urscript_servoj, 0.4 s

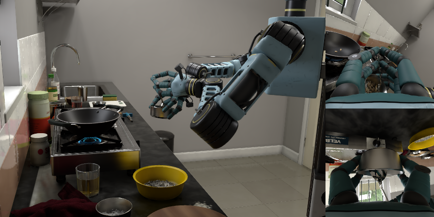R joints 53 44 -73 112 -126 41 105, 497 0 185, 42 65 -63, -82 58 5, 72, tips 19 -43 131, 19 45 131, -19 47 131, -19 -45 131. L joints 31 36 -70 129 135 69 20, 498 48 302, 99 -16 2, -15 -85 51, 0, tips 18 6 131, 19 -6 131, -19 -7 130, -19 5 130. Torso joints 810. Camera 10 1209 493, 36 -91 -22, -93 -37 2
servoj([0.9195, 0.7639, -1.2678, 1.9628, -2.2053, 0.7098, 1.8291]) # right
rq_move(91) # right
set_thumb([0.019, -0.043, 0.131]) # right
set_index([0.019, 0.045, 0.131]) # right
set_middle([-0.019, 0.047, 0.131]) # right
set_ring([-0.019, -0.045, 0.131]) # right
servoj([0.5409, 0.6365, -1.2260, 2.2453, 2.3519, 1.2109, 0.3415]) # left
rq_move(255) # left
set_thumb([0.018, 0.006, 0.131]) # left
set_index([0.019, -0.006, 0.131]) # left
set_middle([-0.019, -0.007, 0.130]) # left
set_ring([-0.019, 0.005, 0.130]) # left
set_torso([0.810])

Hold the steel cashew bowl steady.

servoj([1.1354, 0.5309, -1.3457, 1.8558, -2.1874, 1.2091, 1.8676]) # right
rq_move(125) # right
set_thumb([0.019, -0.028, 0.130]) # right
set_index([0.019, 0.022, 0.129]) # right
set_middle([-0.019, 0.023, 0.129]) # right
set_ring([-0.019, -0.021, 0.129]) # right
servoj([0.3952, 0.7702, -1.1182, 2.2306, 2.2889, 1.0587, 0.8852]) # left
set_thumb([0.019, -0.016, 0.118]) # left
set_index([0.020, 0.025, 0.110]) # left
set_middle([-0.019, 0.021, 0.111]) # left
set_ring([-0.018, -0.018, 0.116]) # left
